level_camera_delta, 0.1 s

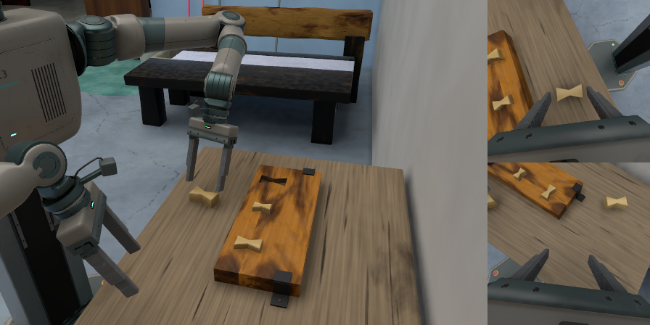R -219 556 557, 40 91 7, 18 0 -98, 100. L -116 621 937, -18 93 -32, -87 0 50, 90. Base. Camera 684, -1 51 86, 100 2 0

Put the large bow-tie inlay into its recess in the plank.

R500500500500500500500 L497526496500500500500 B500500500
